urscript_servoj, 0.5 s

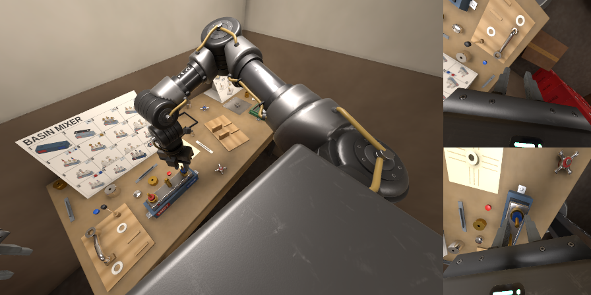R joints 101 16 -112 116 -69 1 59, 440 -121 124, 0 -1 -100, -78 -63 0, 31. L joints 124 45 -121 134 -70 13 -150, 401 300 232, 0 0 -100, -57 82 0, 31. Torso joints 754. Base. Camera 108 -48 642, 47 -40 -79, -65 -76 0
servoj([1.7559, 0.2810, -1.9612, 2.0291, -1.1969, 0.0120, 1.0344]) # right
rq_move(183) # right
servoj([2.1711, 0.7905, -2.1121, 2.3446, -1.2213, 0.2245, -2.6193]) # left
rq_move(184) # left
set_torso([0.754])
set_base([0.000, 0.000, 0.0000])

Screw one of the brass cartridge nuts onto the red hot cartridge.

servoj([1.8440, 0.2300, -1.9423, 1.9635, -1.1913, 0.1256, 0.6044]) # right
rq_move(130) # right
servoj([2.1690, 0.7906, -2.1129, 2.3440, -1.2206, 0.2220, -2.6199]) # left
set_base([0.000, 0.000, -0.0004])
